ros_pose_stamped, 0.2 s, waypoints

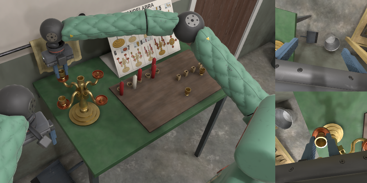R 841 217 194, -4 -1 -100, -5 -100 1, 26. L 499 470 299, 0 0 -100, 0 100 0, 110. Base. Camera 21 532 1019, 50 -46 -74, -62 -79 7
right_pose: {position: {x: 0.8408, y: 0.2165, z: 0.1938}, orientation: {x: 0.999, y: -0.026, z: -0.022, w: 0.005}}
right_gripper: {position: 0.0264}
left_pose: {position: {x: 0.4988, y: 0.4701, z: 0.2994}, orientation: {x: 0.000, y: -1.000, z: 0.000, w: 0.001}}
left_gripper: {position: 0.1100}
base: {forward: 0.0000, left: 0.0000, turn_left: 0.000}

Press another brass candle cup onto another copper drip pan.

right_pose: {position: {x: 0.8411, y: 0.2168, z: 0.1914}, orientation: {x: 0.999, y: -0.027, z: -0.021, w: 0.003}}
right_gripper: {position: 0.0394}
left_pose: {position: {x: 0.4991, y: 0.4702, z: 0.2997}, orientation: {x: 0.000, y: -1.000, z: 0.000, w: 0.001}}
base: {forward: -0.0002, left: 0.0000, turn_left: 0.000}
